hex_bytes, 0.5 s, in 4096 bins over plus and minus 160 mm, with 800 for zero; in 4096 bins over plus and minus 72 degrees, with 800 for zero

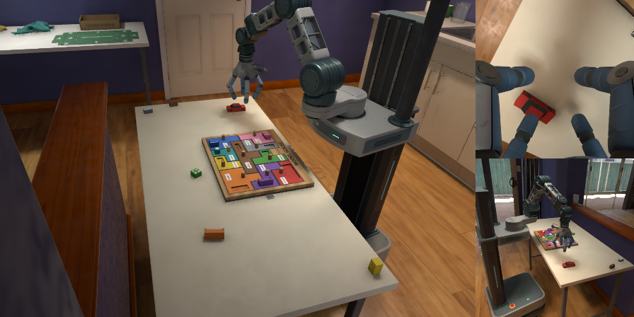R 47 616 1422, 1 100 0, -99 1 -12, 72, tips 0 -46 157, 45 0 157, 0 45 157, -45 0 157. Base. Camera 729, 1 56 83, 100 -3 0

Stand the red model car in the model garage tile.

5098C98877FD7FE4028CA800800800800800800800800800800800800800800800
